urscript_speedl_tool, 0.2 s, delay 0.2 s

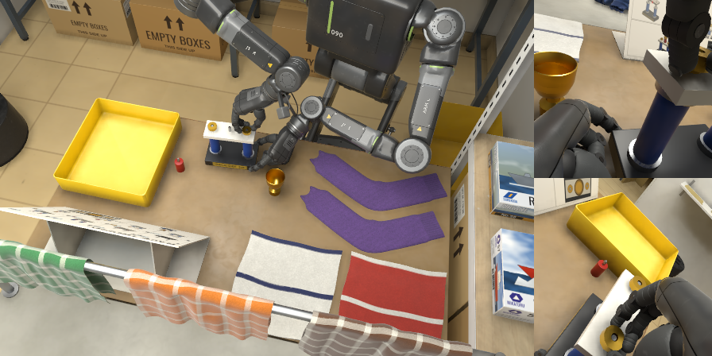R -42 1021 818, -4 100 0, -100 -4 3, 12, tips 15 31 123, 25 68 126, 5 49 118, -10 43 56, -22 42 51. L -25 1154 814, -76 64 9, 11 -1 99, 50, tips 16 -3 124, 16 -92 125, 6 -45 63, -10 -43 56, -22 -41 51. Base. Camera 1173, 1 84 54, 100 -1 0

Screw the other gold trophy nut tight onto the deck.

speedl(in_tool([0.002, 0.002, 0.001, 0.00, 0.00, 0.00]), a=5) # right
rq_move(132) # right
set_thumb([-0.004, -0.012, 0.005]) # right
set_index([0.000, 0.000, 0.000]) # right
set_middle([0.001, 0.071, 0.010]) # right
set_ring([0.000, -0.007, 0.019]) # right
set_little([0.005, -0.007, 0.020]) # right
speedl(in_tool([0.000, -0.001, 0.001, 0.00, 0.00, 0.00]), a=5) # left
rq_move(161) # left
set_thumb([0.000, 0.000, 0.000]) # left
set_index([0.000, 0.000, 0.000]) # left
set_middle([0.000, 0.000, 0.000]) # left
set_ring([0.000, 0.000, 0.000]) # left
set_little([0.000, 0.000, 0.000]) # left
set_base([0.000, 0.000, 0.00])
